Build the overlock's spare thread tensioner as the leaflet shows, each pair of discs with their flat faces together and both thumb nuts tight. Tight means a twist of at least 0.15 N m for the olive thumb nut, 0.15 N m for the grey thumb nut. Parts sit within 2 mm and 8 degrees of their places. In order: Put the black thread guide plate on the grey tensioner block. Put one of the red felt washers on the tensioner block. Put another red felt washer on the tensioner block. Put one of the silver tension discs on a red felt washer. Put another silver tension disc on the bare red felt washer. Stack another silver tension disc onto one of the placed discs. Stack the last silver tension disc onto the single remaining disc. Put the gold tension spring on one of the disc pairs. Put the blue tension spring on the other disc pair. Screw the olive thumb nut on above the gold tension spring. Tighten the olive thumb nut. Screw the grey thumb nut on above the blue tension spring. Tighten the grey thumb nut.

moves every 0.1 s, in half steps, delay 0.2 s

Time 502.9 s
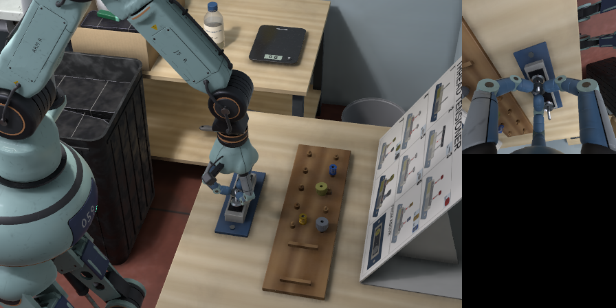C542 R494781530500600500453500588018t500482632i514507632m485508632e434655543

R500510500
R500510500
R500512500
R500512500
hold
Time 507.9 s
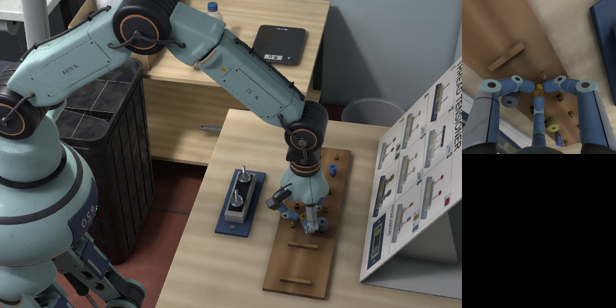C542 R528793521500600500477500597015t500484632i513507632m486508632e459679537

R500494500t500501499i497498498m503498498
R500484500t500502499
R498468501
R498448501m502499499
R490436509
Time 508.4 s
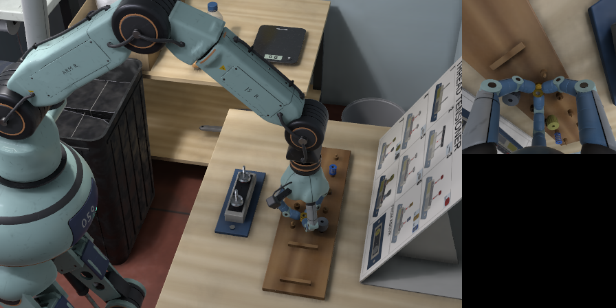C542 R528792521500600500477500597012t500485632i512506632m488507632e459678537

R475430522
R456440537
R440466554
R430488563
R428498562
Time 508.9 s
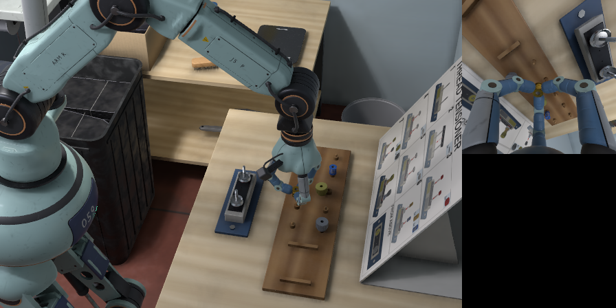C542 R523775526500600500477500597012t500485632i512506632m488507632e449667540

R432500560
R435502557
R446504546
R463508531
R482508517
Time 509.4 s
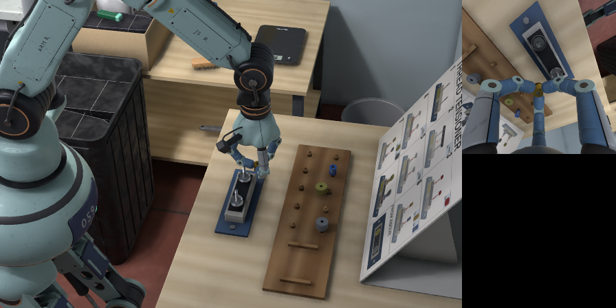C542 R504774542500600500477500597012t500485632i512506632m488507632e436656548

hold
hold
R500500500
hold
hold
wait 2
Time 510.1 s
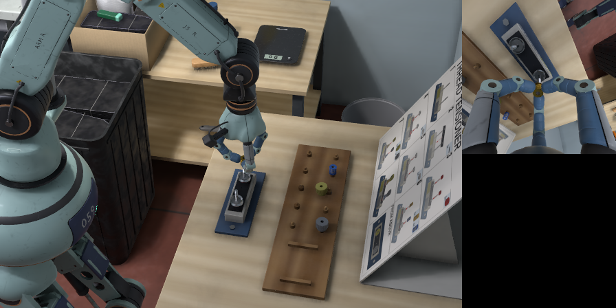C542 R498775547500600500477500597012t500485632i512506632m488507632e433654549

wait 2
R500502500
R499506502
R497508503
R498510501
R500510500
R500510500
R500510500
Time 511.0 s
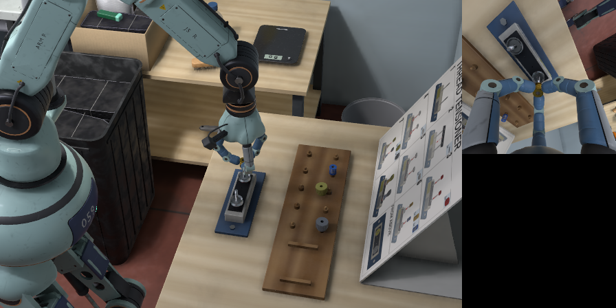C542 R498777547500600500477500597012t500485632i512506632m488507632e434654549

R500510500
R500510500
R500510500
R500510500
R500510500
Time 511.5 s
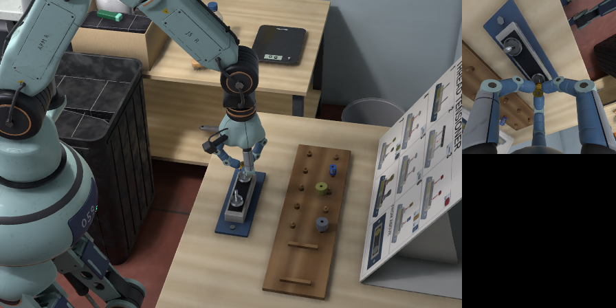C542 R498780547500600500477500597012t500485632i512506632m488507632e436655549

R500510500
R500512500
R500512500
R500510500
R500508500i498499500m501498499
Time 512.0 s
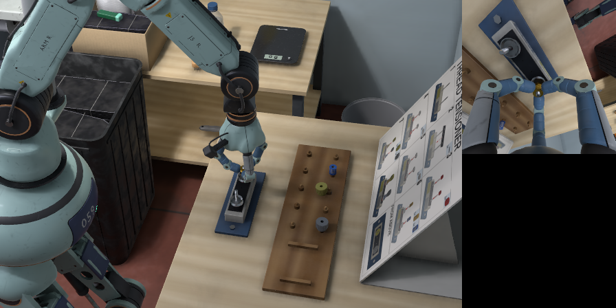C542 R498783547500600500477500597012t500485632i512506632m488507632e438657549

hold
hold
hold
Rt500501499i499499499
Rt500501500i500500499m501500500
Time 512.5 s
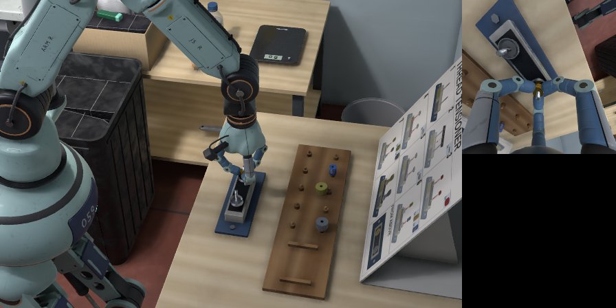C542 R498784547500600500477500597012t500485632i512506633m488506632e439657549

Rt500498500i502501500m498501500
Rt500496500i504502500m496502500
Rt500493500i507504500m494503500
Rt500496500i505503500m495503500
hold
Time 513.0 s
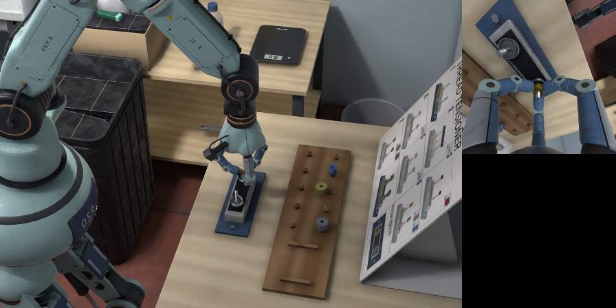C542 R498784547500600500477500597018t500482632i514508633m485507632e439657549

Ri501501500
R500498500
R500496500
R500488500
R500474500
R511464503
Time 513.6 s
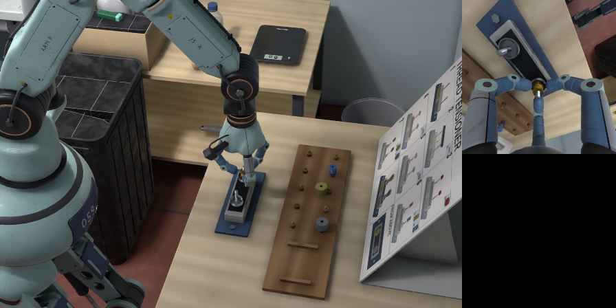C542 R498784547500600500477500597026t500479632i519510633m481510632e438657549

R539462506
R567472508
R586494511
R595510515
R600512516
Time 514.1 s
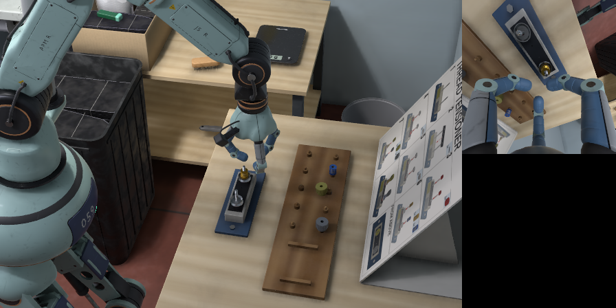C542 R506775549500600500477500597026t500479632i519510633m481510632e439657550

R599512514
R600512516
R591514514
R577520510
R556524507
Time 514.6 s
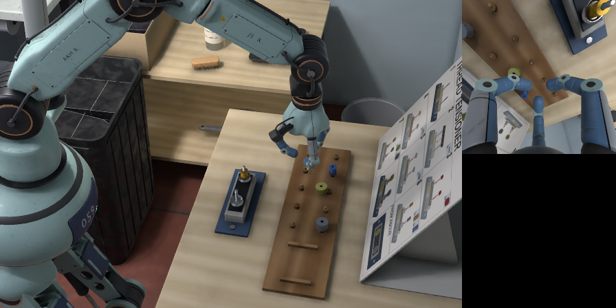C542 R533778553499600500477500597026t500479632i519510633m481510632e457673552

R531524506
R515520502
R506512500
R500506500499502498500
hold
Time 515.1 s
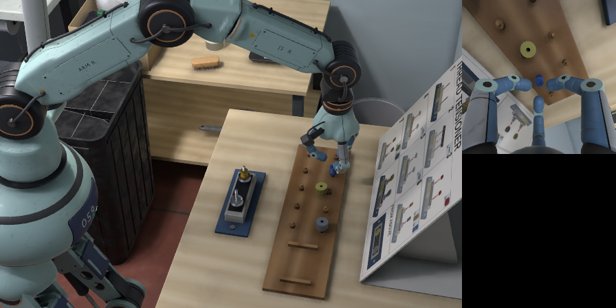C542 R546784555499600500477500597026t500479632i519510633m481510632e466686553

R500500500
hold
hold
R499516502
R497530505
R499530502
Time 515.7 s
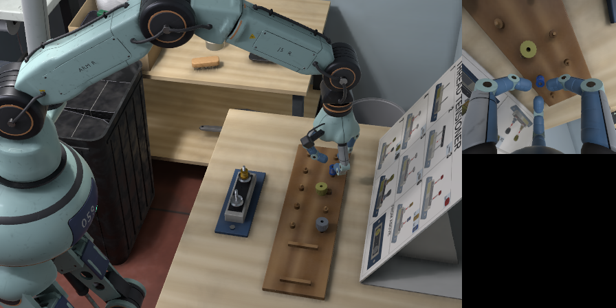C542 R546785555500600500477500597026t500479632i519510633m481510632e466686553

R500522500
hold
R500504500
hold
hold
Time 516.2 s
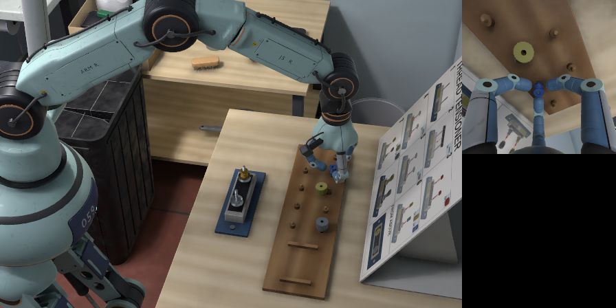C542 R546791555500600500477500597026t500479632i519510633m481510632e468689553

Rt500505500i496498500m504498500
hold
Rt500505500i496498500m504498500
Rt500504500i496498500m504498500
Rt500500499i498499498m502499499
Rt500501500i498499500m502499500
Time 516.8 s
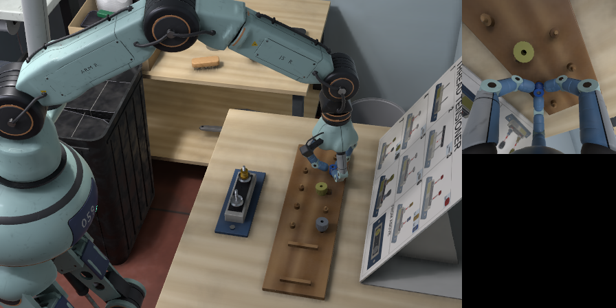C542 R546791555500600500477500597017t500484632i515508633m485508632e468689553

Ri497499499m502499499
Rt500501499
R500498500t500502499i497498499m502499499
R500488500m503499499
R500474500
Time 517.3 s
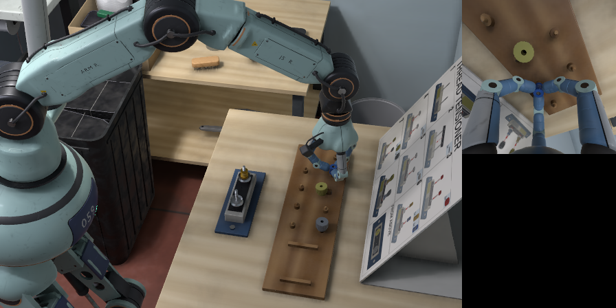C542 R546791555500600500477500597013t500485632i512507632m487507632e468689553

R498452499
R490434494m502499499
R464434483
R438446470
R418468460
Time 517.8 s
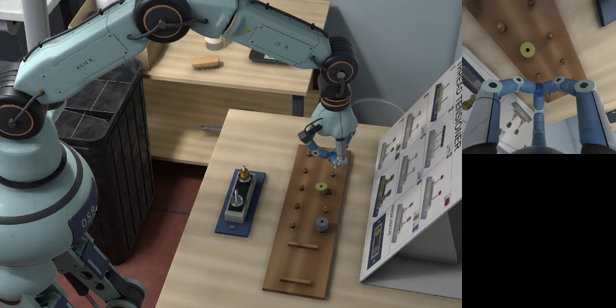C542 R544779554500600500477500597012t500486632i512507632m488507632e465683553

R409490455
R406500453
R409500455
R407500455
R409500457501498502500
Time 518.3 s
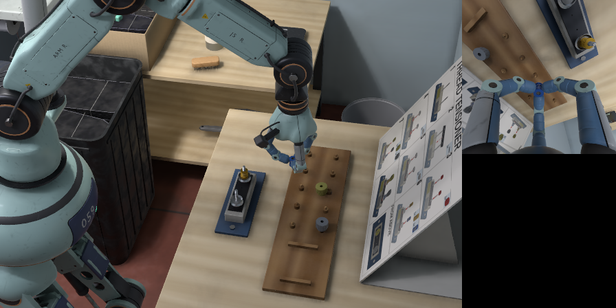C542 R521774543501600500477500597012t500485632i512507632m488507632e449665548

R413500456
R423502461
R440506471
R462508482
R483506492
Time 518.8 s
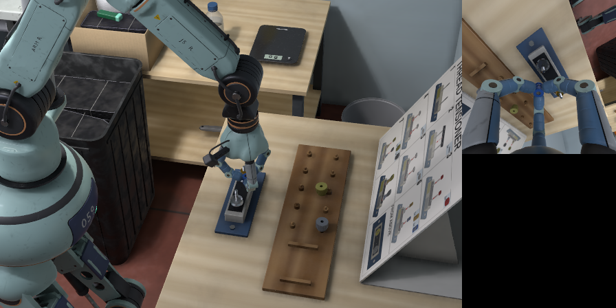C542 R498774531501600500477500597012t500485632i512507632m488507632e433654544

hold
hold
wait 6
R500502500
R498506501
R498510501
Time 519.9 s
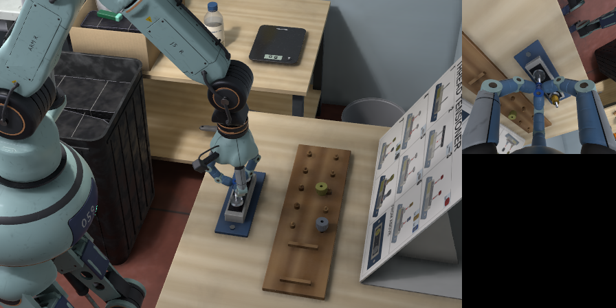C542 R494775530500600500477500597012t500485632i512507632m488507632e431653543

R500512500
R500510500
R500510500t500501500i498499498m501498499
R500510500
R500510500
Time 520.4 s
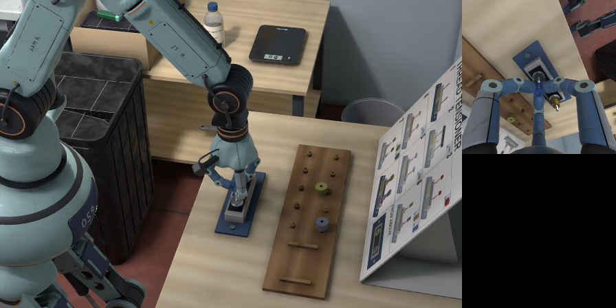C542 R494777530500600500477500597012t500485632i512507632m488507632e432654543

R500510500
R500510500
R500510500
R500512500
R500500500
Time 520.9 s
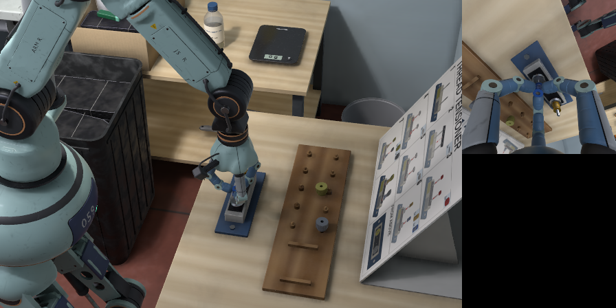C542 R494780530500600500477500597012t500485633i512507632m487506632e434655543

hold
hold
hold
hold
hold
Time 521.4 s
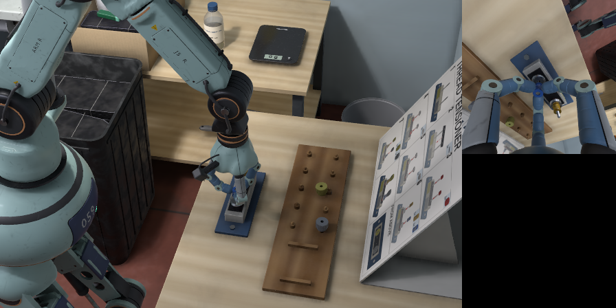C542 R494781530500600500477500597012t500485633i512507632m487506632e434655543

hold
hold
R502500501
R501500502
R498502501
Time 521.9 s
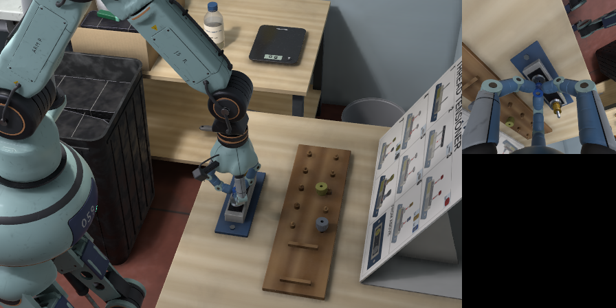C542 R494781530500600500477500597012t500485633i512507632m487506632e434655543

R498502499
Rt500502498i499499500m502500499
R501502498
hold
hold
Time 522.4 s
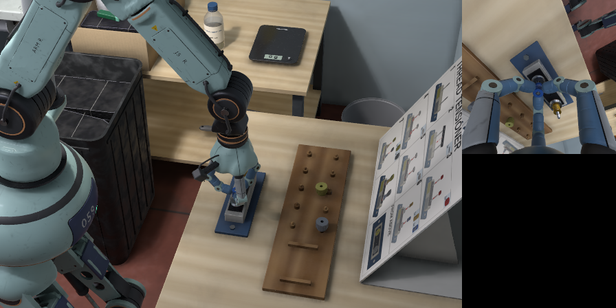C542 R494781530500600500477500597012t500485632i512507632m487506632e434655543

R501502502
hold
hold
hold
hold
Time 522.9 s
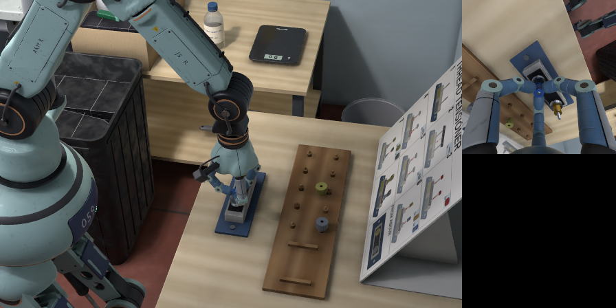C542 R494782530500600500477500597012t500486632i512507632m488507632e435656542

R500504500
R500508500
R500508500
R500508500
R500508500
R500506500
hold
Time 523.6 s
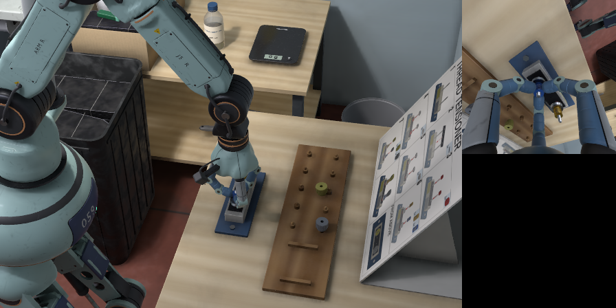C542 R494783530500600500477500597012t500486632i512507632m488507632e436656542

hold
hold
hold
Rt500501500i499499499m501499499
Rt500501500i499500500m501500500
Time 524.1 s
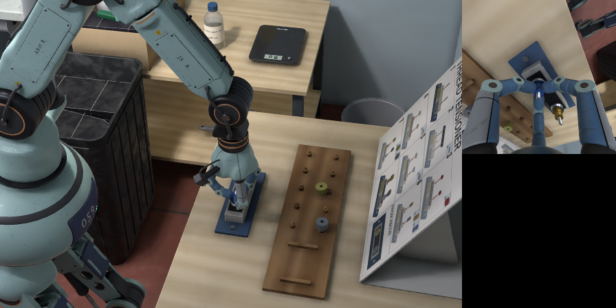C542 R494784530500600500477500597012t500486632i512507632m488507632e436657542

Rt500498500i502501500m498501500
Rt500496500i504502500m496502500
Rt500491501i508505500m492504500
Rt500493500i507504500m494504500
hold
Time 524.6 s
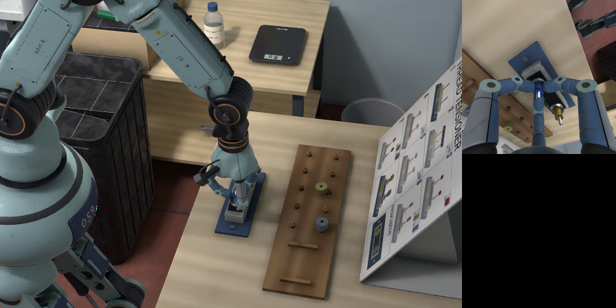C542 R494784530500600500477500597018t500483632i515508632m485508632e436657542

Rt500499500
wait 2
R500498500
R500496500
R500486500
R500472500
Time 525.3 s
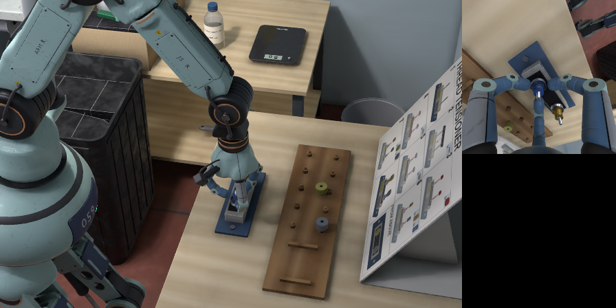C542 R494784530500600500477500597031t500477633i521512633m480512632e436657542

R514464504500498500500
R538462510500490500500
R565476517500484500500
R586496524501482502500
R594510526500482500500
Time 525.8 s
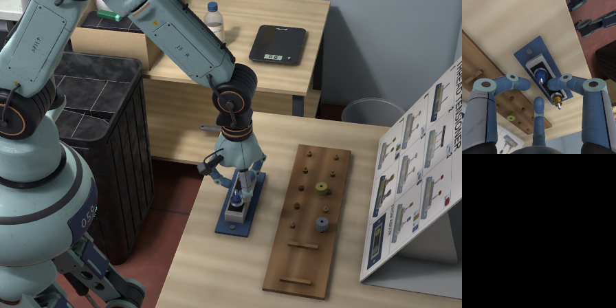C542 R498777531501600500474500596031t500477633i521512633m480512632e434655543

R597512527500482500500
R597512527500482500500
R594512526499482498500
R585518522499482498500
R567526519501486498500
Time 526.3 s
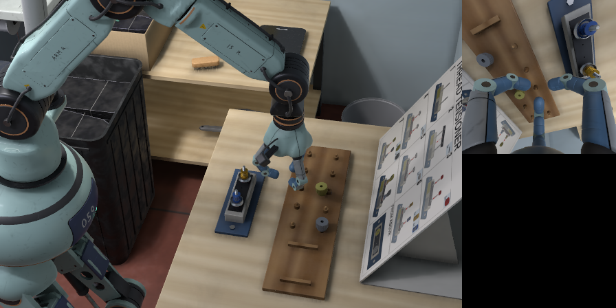C542 R523778538499600500457500590031t500477633i521512633m480512632e451667545

R545530512501490498500
R522528506499494498500
R509522502499496498500
R502512501
R500506500
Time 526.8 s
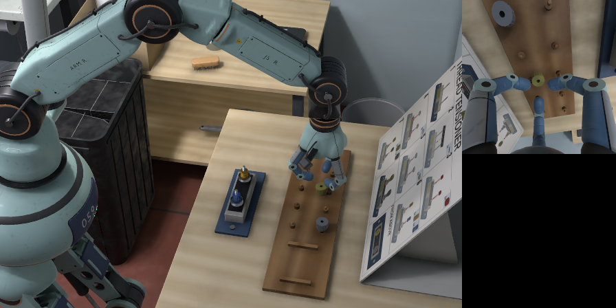C542 R539785542499600500447500585031t500477633i521512633m480512632e462680547

hold
hold
hold
R497508497500496492500
R495518497500492484500
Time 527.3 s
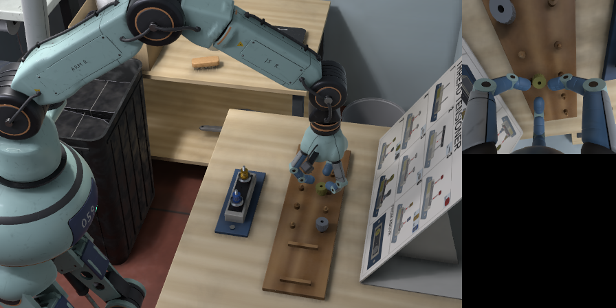C542 R539786542500600500446500584031t500477633i521512633m480512632e463681547

R495520497502494485500
R498520499501496489500
R502520499
R502516501499498498500
hold
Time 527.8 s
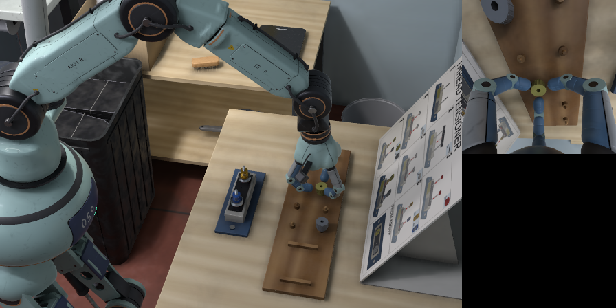C542 R539791542511599500443506582031t500477633i521512633m480512632e461678546

hold
hold
Rt500506500i496498500m504498501
hold
Rt500505500i496498500m504498500
Rt500503500i496497500m504497500
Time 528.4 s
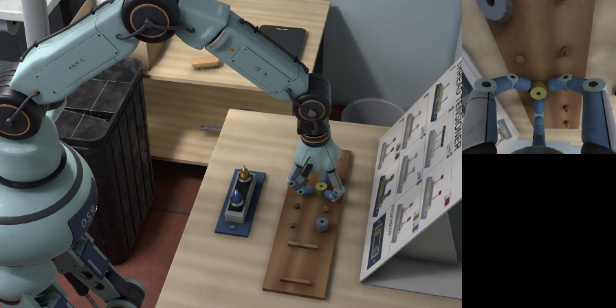C542 R539793542511599500442506581029t500478633i520512633m481511632e461679546

Rt500499499i499499499m502499499
Rt500500498i498499498m503498497
R500494500t500501498i498499498m503498497
R500484500t500502499
R500464500500496500500
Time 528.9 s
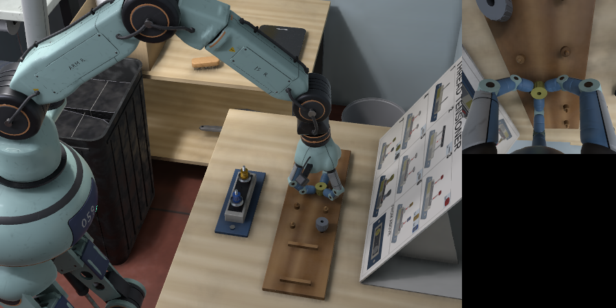C542 R539793542511599500442506581021t500481632i516509632m484509633e461679546

R498444501501488502500
R484432500499480504500
R462430504500472506500m502498499
R438446509500468506500
R418472510498464507500t500502499i497499499m503498499
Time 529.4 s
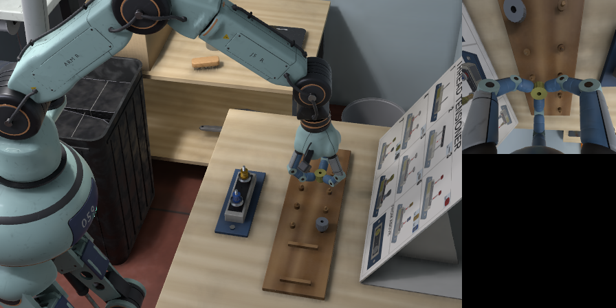C542 R537781542510600501435505576020t500482632i516509632m484509632e456673546

R408492513498464507500t500503498i497498498m504497498
R408500513498466507500
R410500513498466507500i497498498
R410500513498466507500
R426504510498474507500
